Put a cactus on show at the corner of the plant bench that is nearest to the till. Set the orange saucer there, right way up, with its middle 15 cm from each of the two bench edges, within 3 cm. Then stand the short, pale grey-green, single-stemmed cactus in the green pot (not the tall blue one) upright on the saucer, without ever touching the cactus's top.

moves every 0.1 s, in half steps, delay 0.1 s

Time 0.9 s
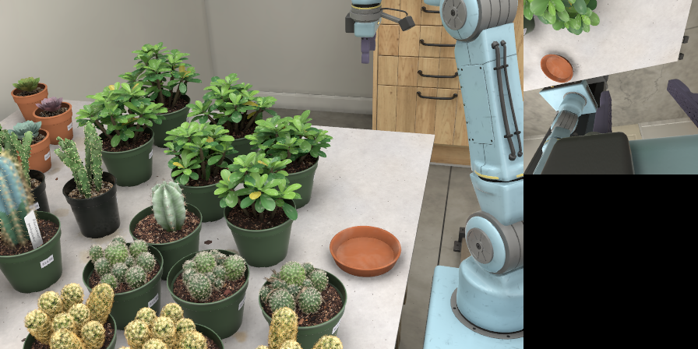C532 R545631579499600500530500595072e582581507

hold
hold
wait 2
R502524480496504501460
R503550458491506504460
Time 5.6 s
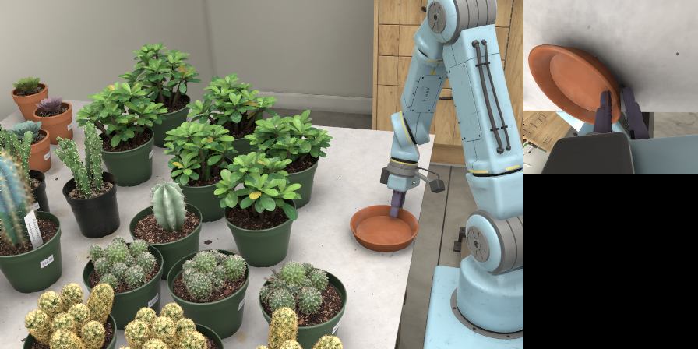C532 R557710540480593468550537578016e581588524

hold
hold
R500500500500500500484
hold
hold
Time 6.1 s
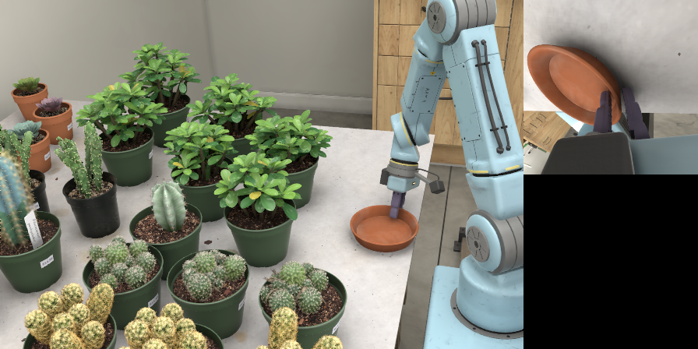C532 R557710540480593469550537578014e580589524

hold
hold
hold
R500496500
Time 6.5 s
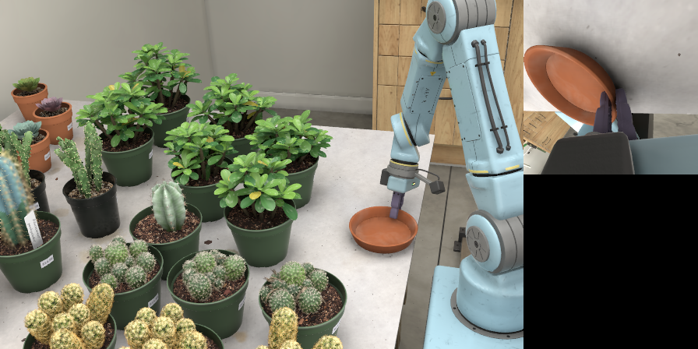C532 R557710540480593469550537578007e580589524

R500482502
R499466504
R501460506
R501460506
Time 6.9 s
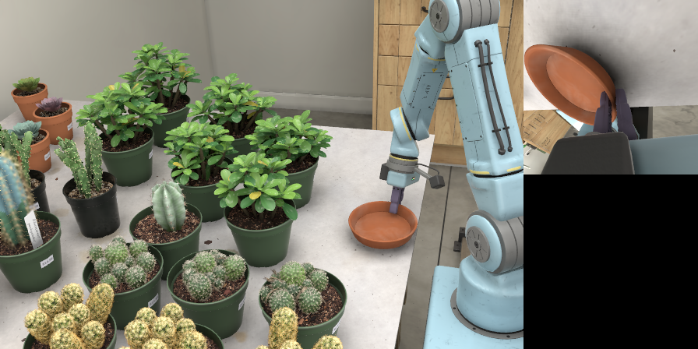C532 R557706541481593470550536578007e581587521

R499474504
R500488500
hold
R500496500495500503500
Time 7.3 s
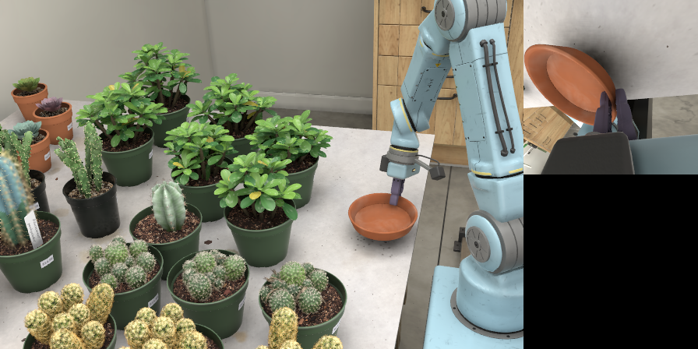C532 R557702542481593470551536579007e582585517

hold
hold
R504496519497516503500
R506496540495532503500
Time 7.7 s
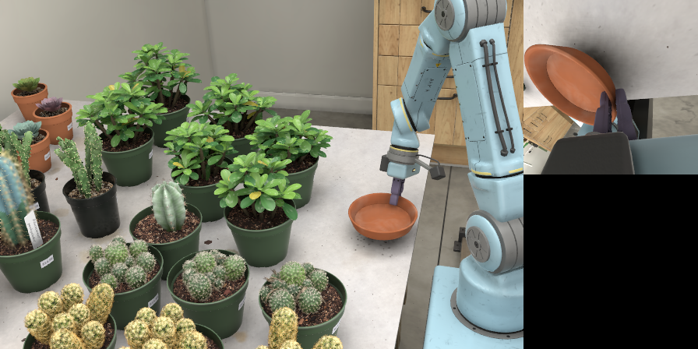C532 R557702542480593469552537577007e582585517

R508496549496536501500
R508496547498536502500
R508496547500538502500
R510496549498538502500
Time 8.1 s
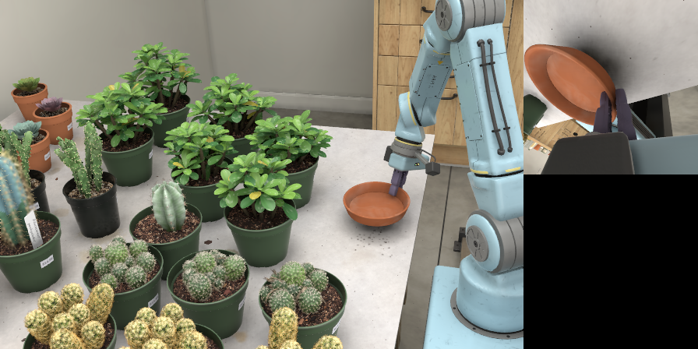C532 R559702553471593476572537559007e583586520

R508496547498536502500
R508496549500536502500
R506496546499536504500
R508496549497538503500
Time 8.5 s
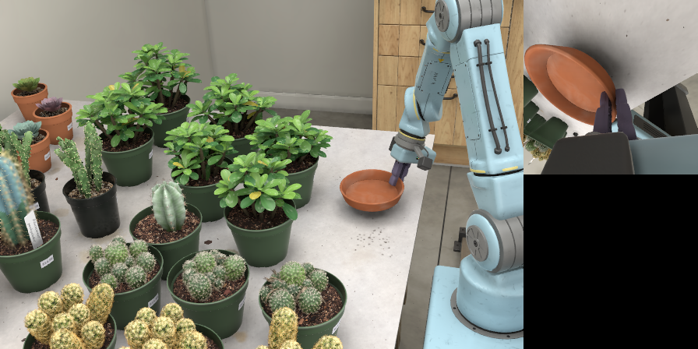C532 R560702564466593485586537536007e584588523

R510496549498536502500
R508496547500536502500
R508494547501536504500
R510494547499536504500
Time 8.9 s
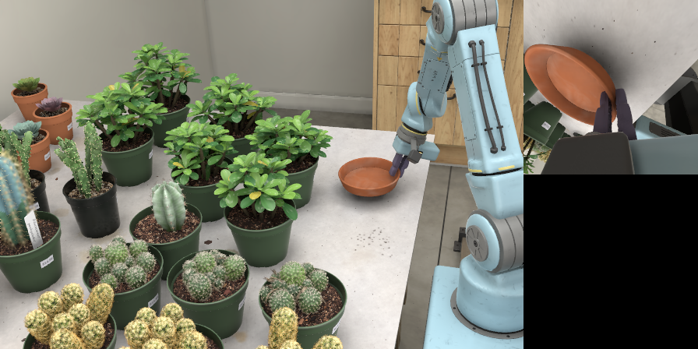C532 R562702574464593495593537509007e583590527

R508494549500534502500
R508496547500536502500
R508494547501536504500
R512494550502536502500
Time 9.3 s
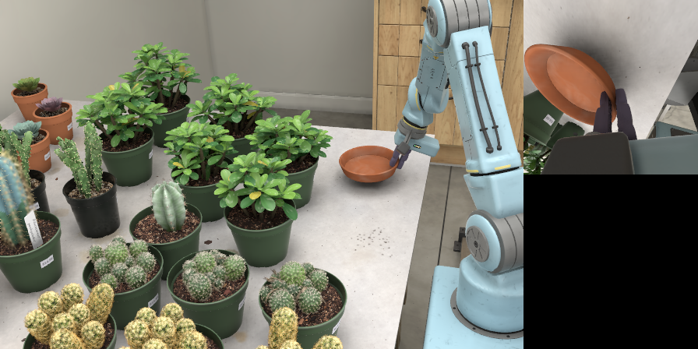C532 R564702585464593505592536483007e581592530

R510494549502536502500
R510494547502536502500
R512496548502538502500
R508496547501536504500
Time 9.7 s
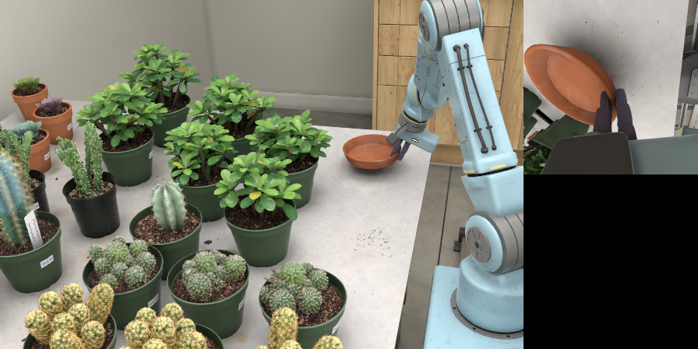C532 R567702596468593515583536457007e579594532

R508502541501530504500
R509508535502524502500
R505516524503512503500
R503522513503504503500
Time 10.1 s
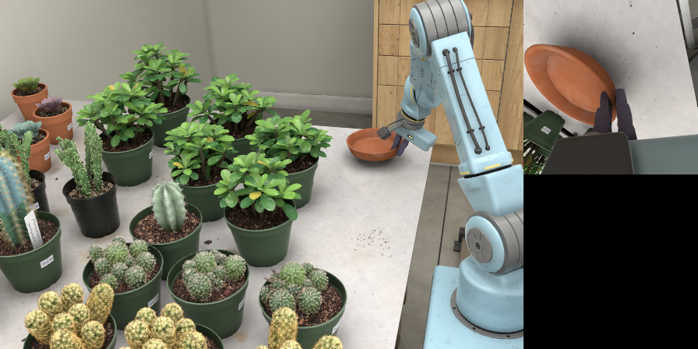C532 R568704605472593522572536440007e575598536

R502524509
R501522506
R502510502
hold
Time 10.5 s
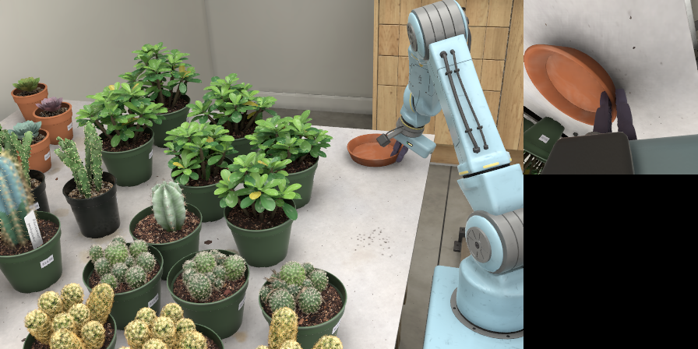C532 R568710607471593523571537440007e575601541

R500498498
hold
R498502500502500498510
R498502500502500498506
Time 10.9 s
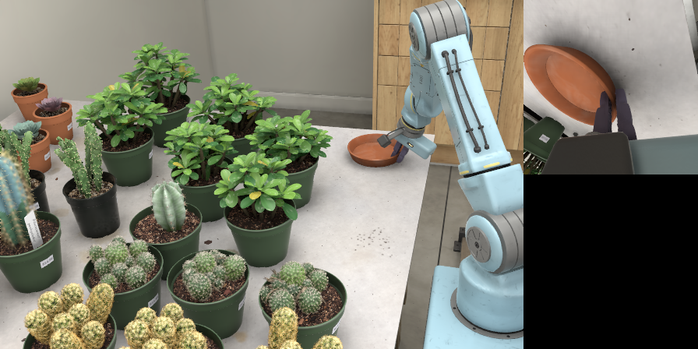C532 R569710607471593524571537440007e576601541

hold
hold
hold
hold
R507472495
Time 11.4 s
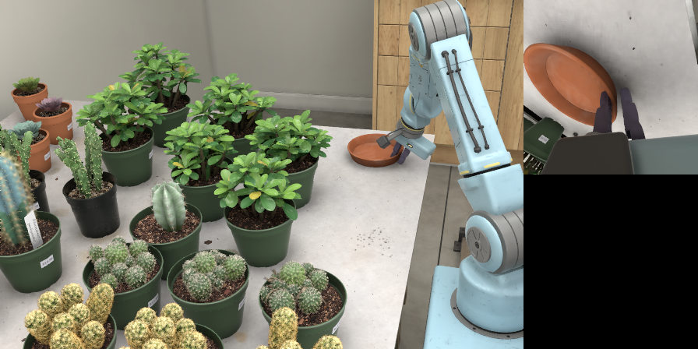C532 R568710607472593524571537441013e576601541

R511446488
R507438475
R498448463498498500507
R484462441497496497500
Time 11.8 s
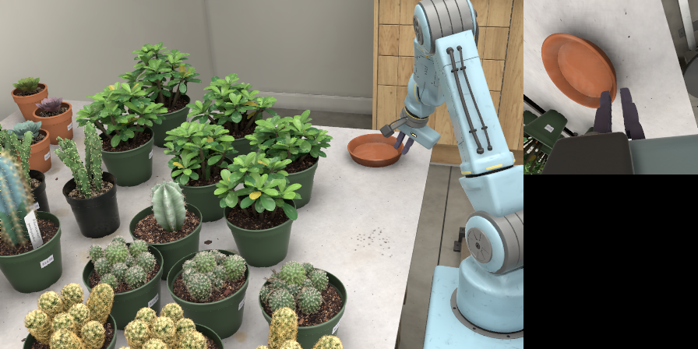C532 R570700603472593524571537441013e576596534

R472474420497496497500
R465480408498496498500
R461482404497496497500
R460482403497496495500
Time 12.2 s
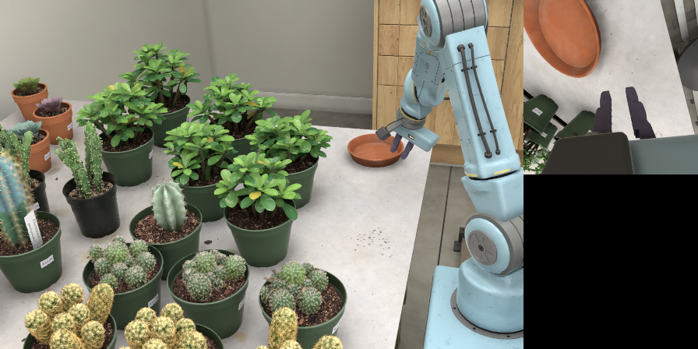C532 R564694585473594522574535442020e576588520

R459482407497496495500
R459482407497496497500
R455482406497494497500
R454482410497496497500
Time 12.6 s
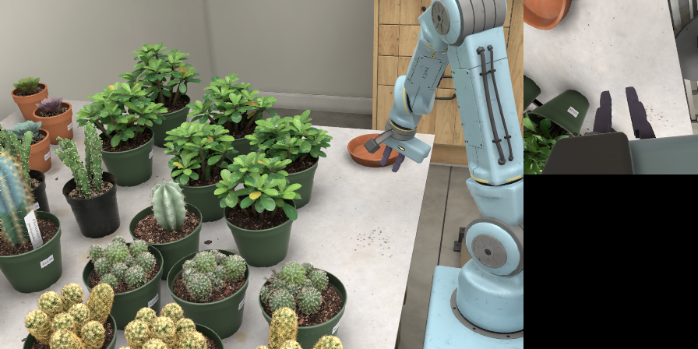C532 R555690564475595519577532444020e577581503

R450482409497496497500
R448480411500496500500
R447480415502498502500
R443478414501498504500
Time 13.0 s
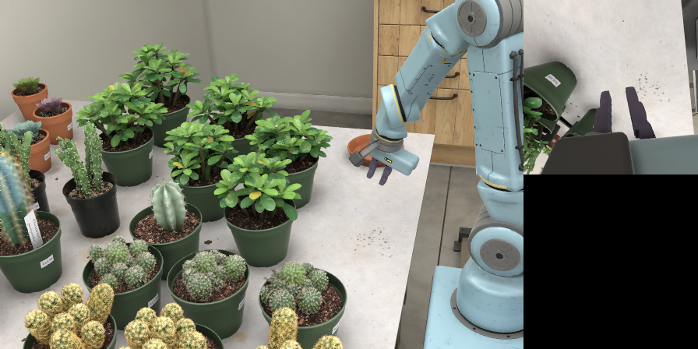C532 R544686544475595518579530446020e583577489

R441478416501496504500
R440478417
R438478417502498502500
R436478417501498504500
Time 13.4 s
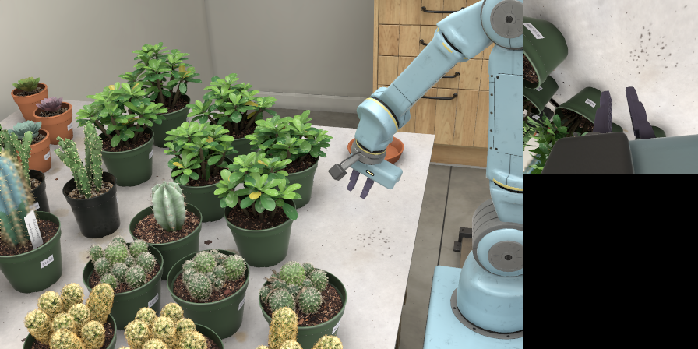C532 R531681525473595518579533449020e591576482

R438480419501498504500
R438480419501498504500
R436478419501498504500
R436480419501496504500
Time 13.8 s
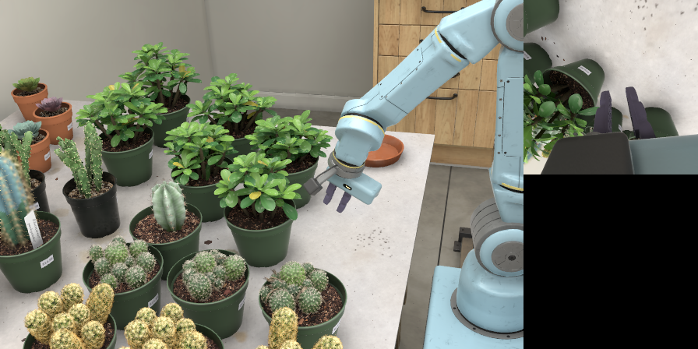C532 R517676507470593519579536451020e592575479

R433480420
R427482431502498502500
R414484443501496504500
R407490468504498509500
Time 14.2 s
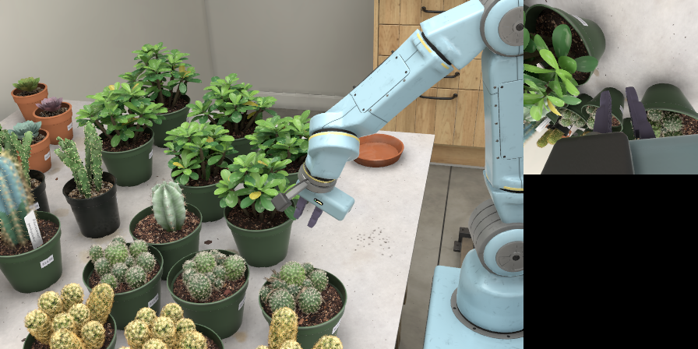C532 R501672490468592520580538453020e585576477

R400494489507500514500
R396500508507498514500
R394502524509498514500
R401504534509500514500
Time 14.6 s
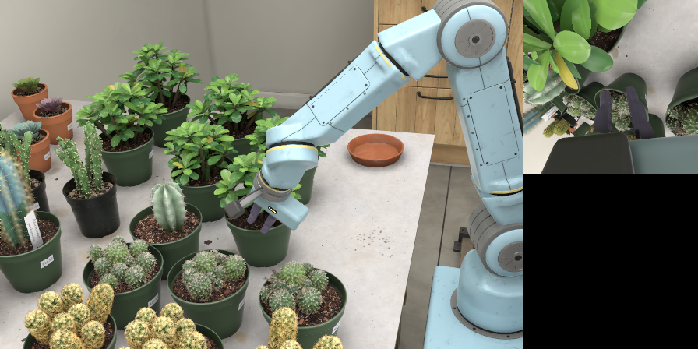C532 R479671488459588524576547456020e569579476

R402508538507500514500
R413512543504500509500
R426514541503500505500e438530521
R441514536
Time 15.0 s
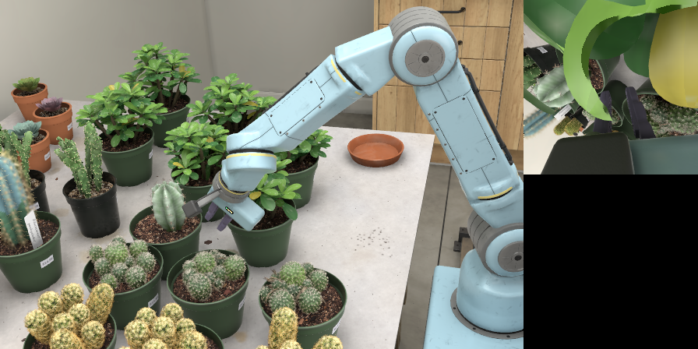C532 R459673496453584527572555458020e553585477

R454514533
R475508519
R492502509
hold
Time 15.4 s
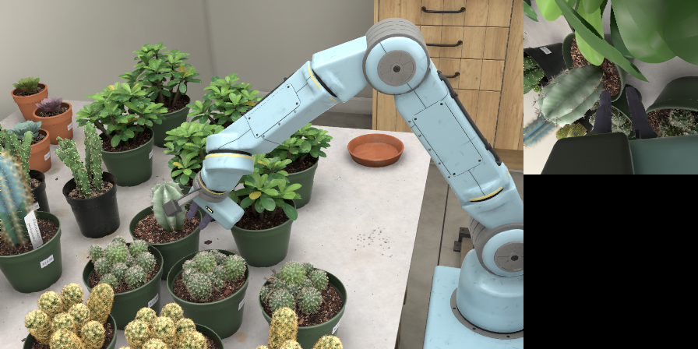C532 R450675501452583528572555458020e544590481

hold
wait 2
R495524505
R490544508
R488546508
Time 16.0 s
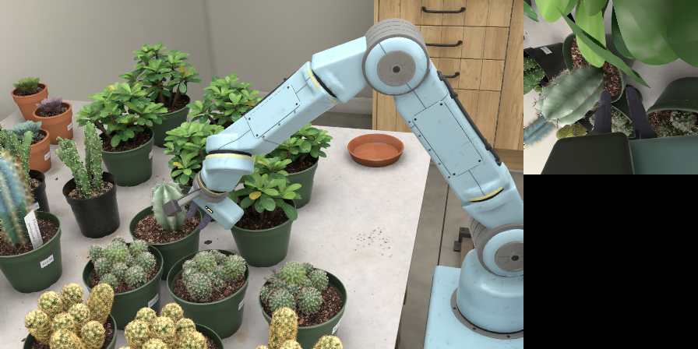C532 R450677502452583528572555458020e543591481

R490534506
R490530506
R489528506
R493516503
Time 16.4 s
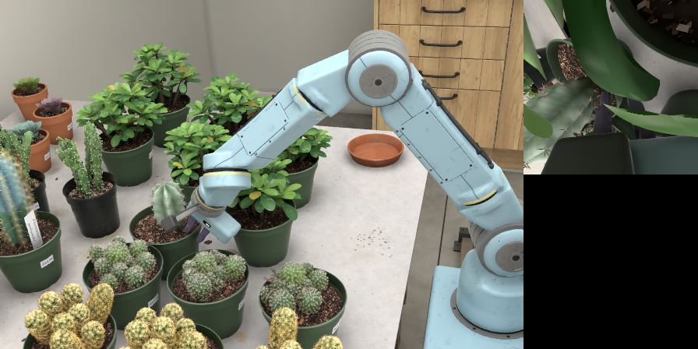C532 R448686503452583528572555458020e537595480

hold
R500504500
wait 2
R500504500500500500480
hold
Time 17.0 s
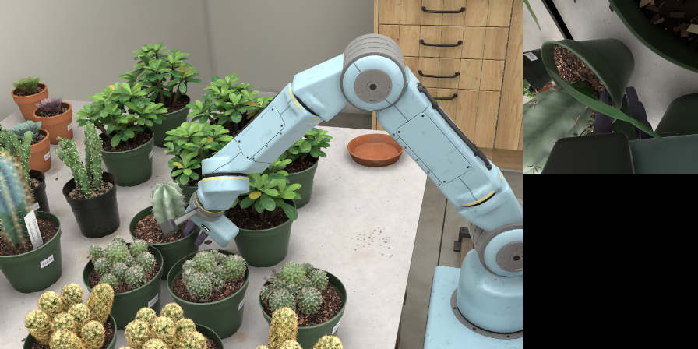C532 R447688504452583528572556458020e535596480

hold
hold
hold
hold
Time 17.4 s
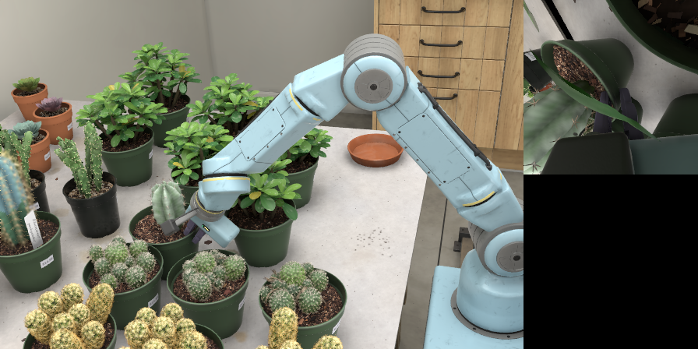C532 R447688503452583528572556458012e536595480

R498500502
R498494502
R498488502
R500480502
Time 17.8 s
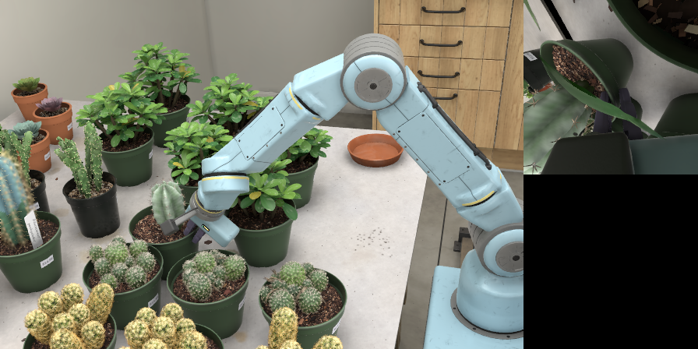C532 R447688503453584528572555458012e536596481

R500476502
R498476502
R500478500
R502484498503500505500
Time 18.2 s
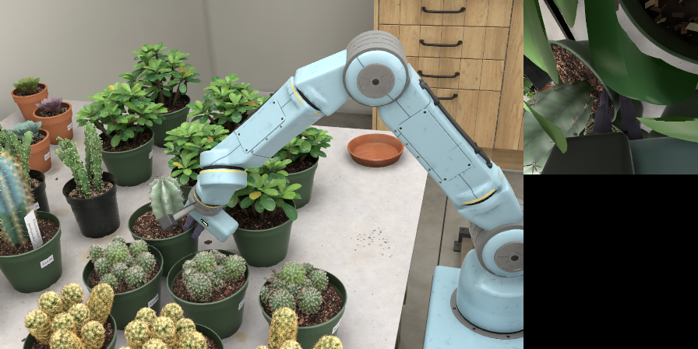C532 R447685504453584527573554458012e537595482

hold
hold
R500494502503500505500
hold
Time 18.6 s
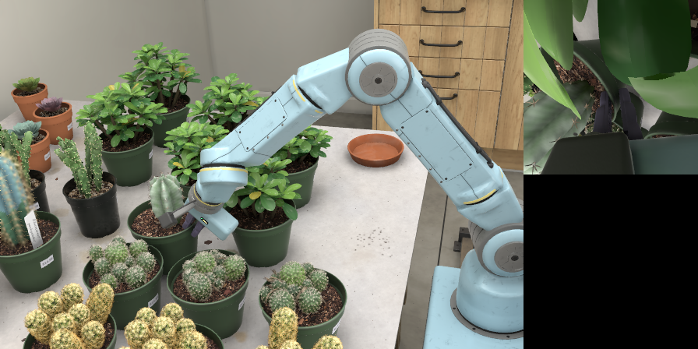C532 R447683503453584528572555458012e538594482

hold
hold
Re498500489
Re496500479
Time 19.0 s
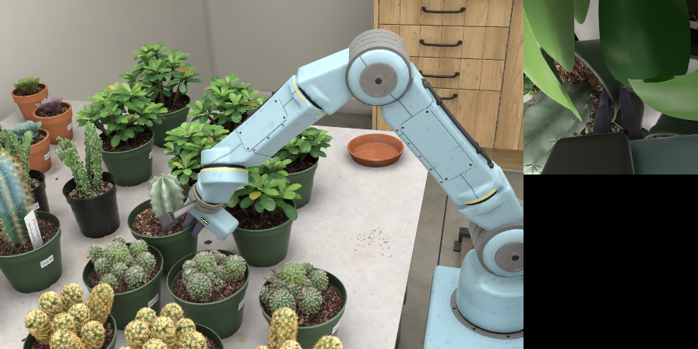C532 R447683504452583528572555458012e538594481

Re496502471
Re495502464
Re493504456
R500490498e497502467
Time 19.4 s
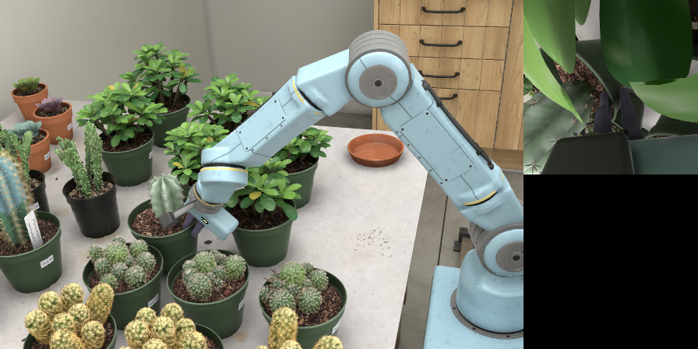C532 R447684504452584528572555458012e537594478

R502480498e504498472
R502468490e512492484
R504452489503502505500e521486490
R507440487e527482489
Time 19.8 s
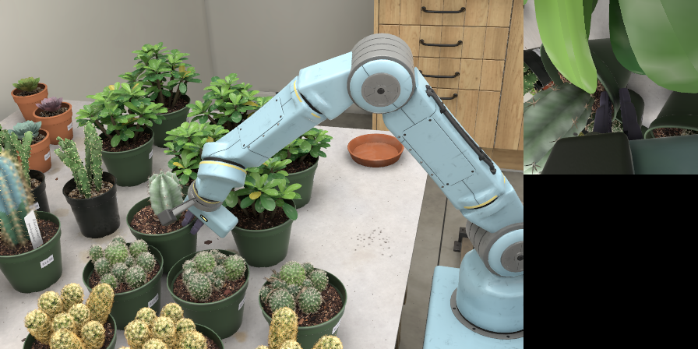C532 R447680502452583528572555458012e538593474

R506424481501502504500e534478487
R509414477501504504500e537478488
R512402472503504505500e544476487
R519396467503504505500e548476486
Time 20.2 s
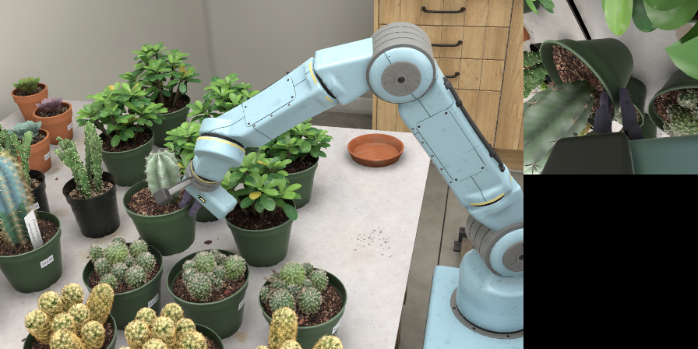C532 R449666499453584529571555456012e546589472

R529402459503504505500e552474485
R542412450501506504500e558474486
R553426442501506504500e564474487
R565442436501504504500
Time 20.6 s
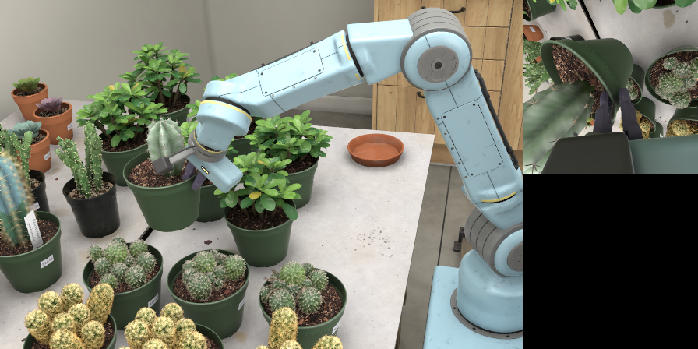C532 R455646490454583531569555454012e558583470

R574462432501504504500
R582476432501504504500
R588486435503504503500
R594490445502504502500
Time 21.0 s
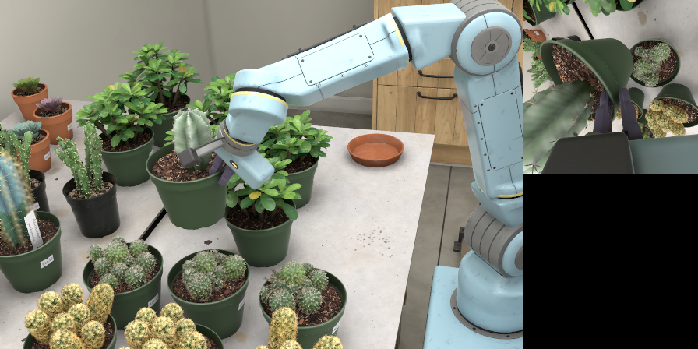C532 R471637475455583532567556451012e573578469

R599494460502504502500
R606496474502506502500
R606496494502506502500
R606496513502504502500
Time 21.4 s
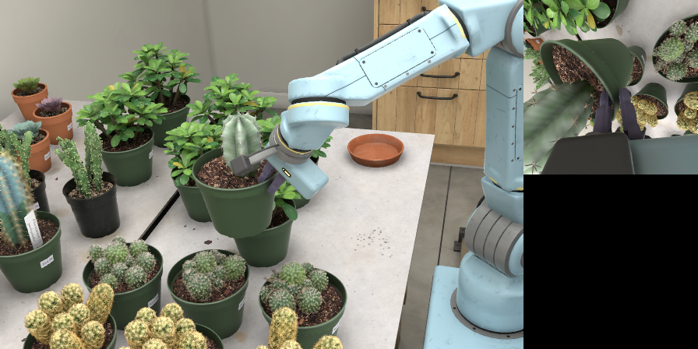C532 R493636466456583534565556448011e590576475

R604498531503504503500
R599500542503504503500
R597502552502504502500
R596502560502504502500
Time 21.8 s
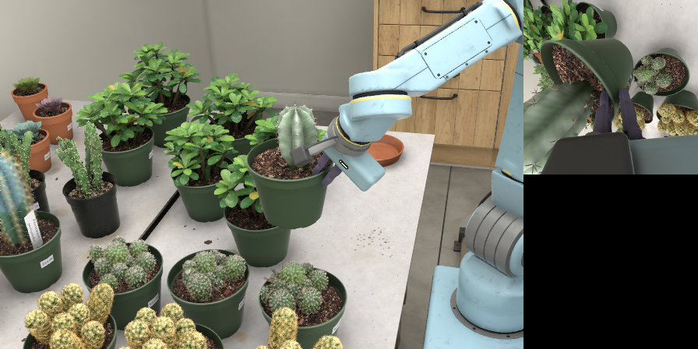C532 R515636472457583536563556446011e610577487

R586506564503506503500
R581510571503506503500
R575514578503504503500
R568520582503504503500e579546533
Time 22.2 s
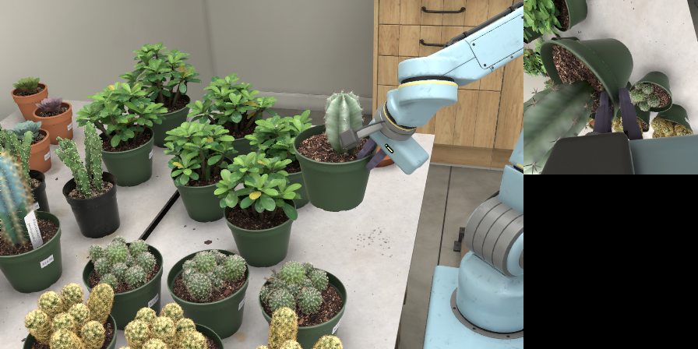C532 R535638487459583537561556444011e631584498

R559524586504506501500e568546537
R550526593e554552553
R539530596502504502500e545554557
R534532599502504502500e540550543
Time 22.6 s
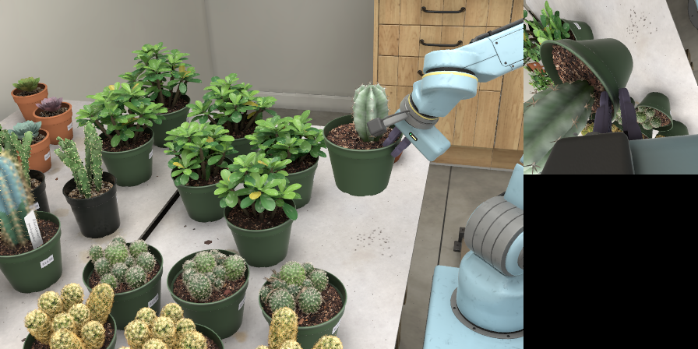C532 R548644506460583539559556442011e647594508

R528532596503504503500e534542532
R526534598503504503500e532538523
R524532599503504503500e526532514
R524530597503504503500e520528511
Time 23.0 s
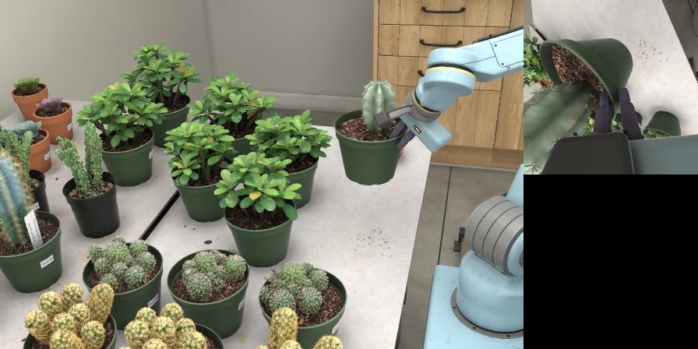C532 R554653528462583540557555439011e655604517

R524530599503504503500e515526514
R523530603505506503500e510526519
R521528601e506526522
R519528602504504501500e502526527
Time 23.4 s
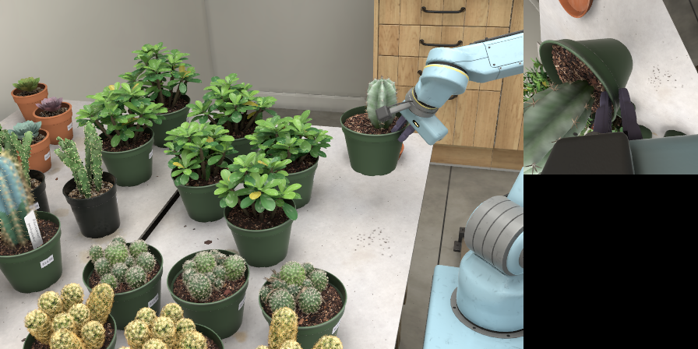C532 R559661550463583541554555437011e659610521

R517526600e499528533
R517524602e497530534
R516524604e498534538
R514522603e494534540
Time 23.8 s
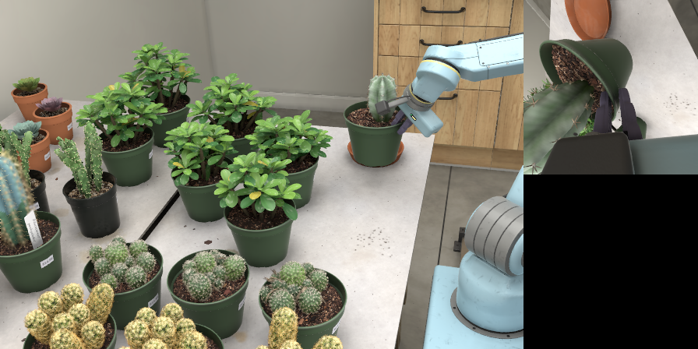C532 R562668573464584541554555436011e659616529

R512518595e492532537
R510516584e490530535
R509512573e489526532
R507506561e490522527
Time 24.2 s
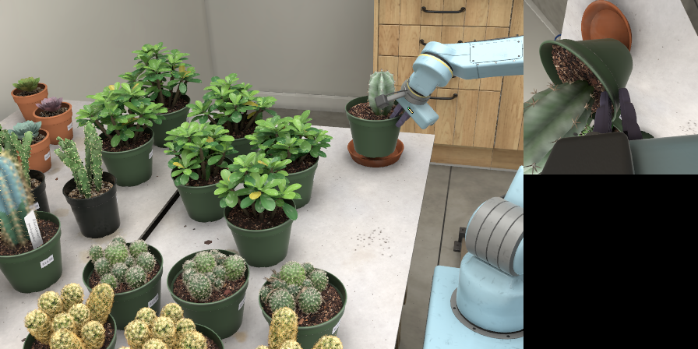C532 R565674594464584541553555436011e657624538

R505502544e492516519
R502498529e494510511
R501494515e497506505
Re500502502
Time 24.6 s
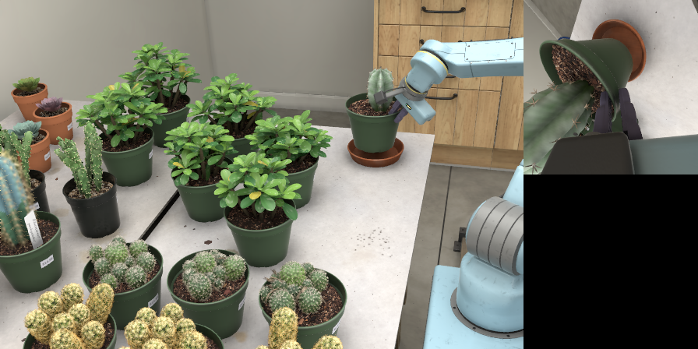C532 R566677605464584542553555436011e655627543

hold
hold
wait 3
R500492500
hold
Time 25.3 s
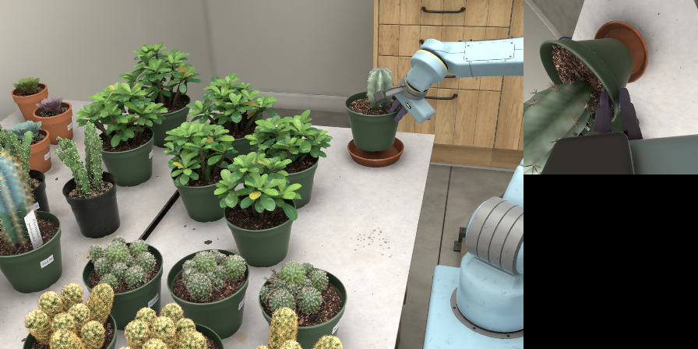C532 R566677605464583542554555436011e655628543

hold
R502496498
R503504497504500501500
R503512497502500500500
R502518498
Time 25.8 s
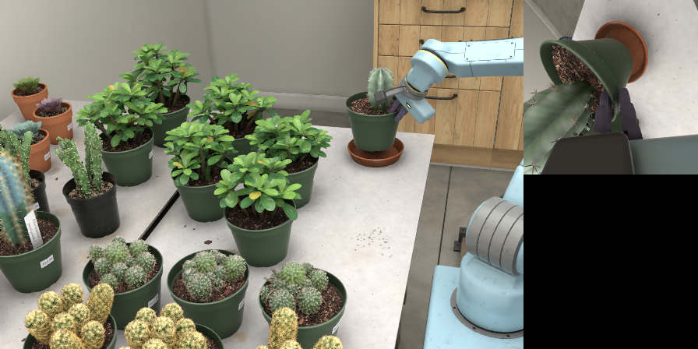C532 R566677605464583542554555436011e655628543

R502522498
R500520498
R500514498
R500508498
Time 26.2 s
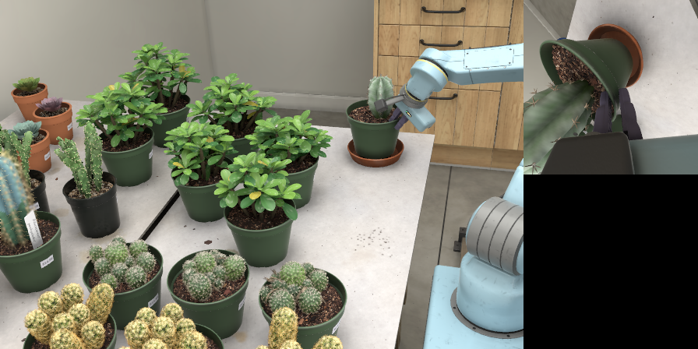C532 R567683605465584542554555436011e656630544

R502506500
R500502500
R502502500
R500502498
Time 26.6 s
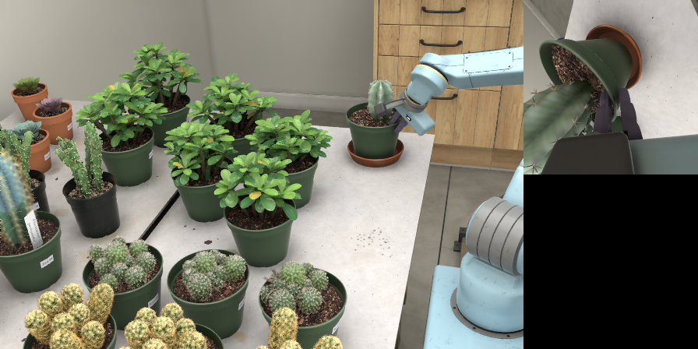C532 R567685605464583542554555436011e656631545

hold
R500502500
hold
R500496498503500503500
hold
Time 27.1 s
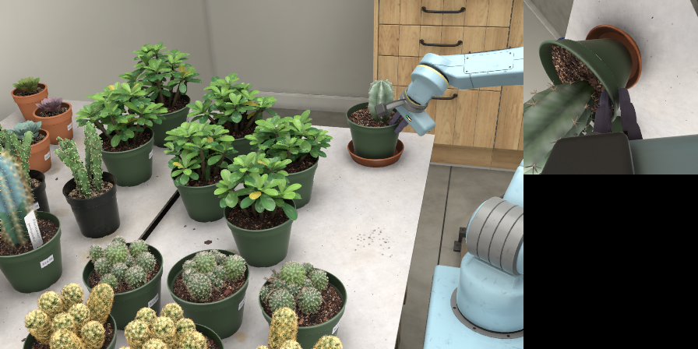C532 R567685605464583542554555436011e656631544

R500496500
hold
R500496498
hold
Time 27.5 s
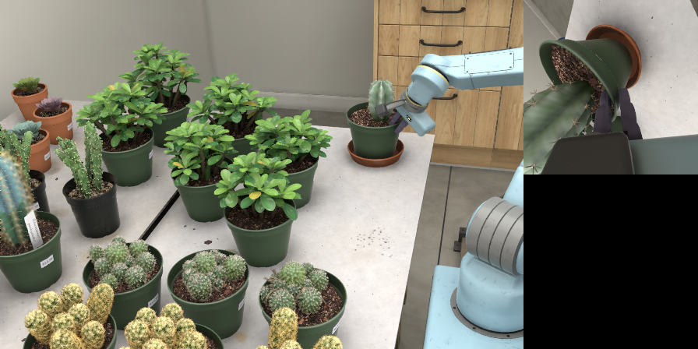C532 R567685605464583543554556437011e656631544

hold
hold
R500496500503500503510
R500500500500500500509
hold
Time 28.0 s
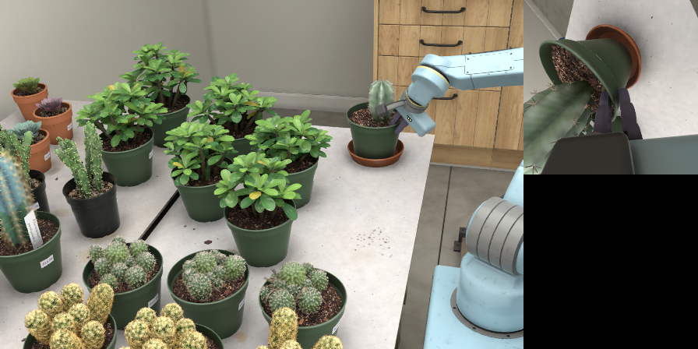C532 R567685604464582543553557437012e657631544

hold
hold
R505492497498500500500
R510476490497500497500
